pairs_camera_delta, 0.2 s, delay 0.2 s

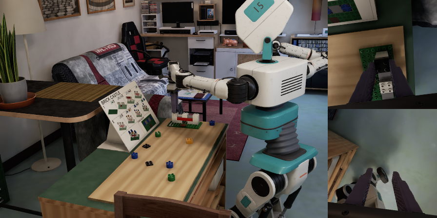R 646 -126 2116, 5 94 33, 100 -5 -1, 44. L 66 1 2113, 5 94 33, 33 -32 89, 31. Base. Camera 803, -4 -94 -33

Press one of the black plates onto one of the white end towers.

R: position x=+0 y=+0 z=+0 | L: position x=+0 y=+7 z=+3 grip=-30 | base forward=+0 left=+0 turn_left=+0.0
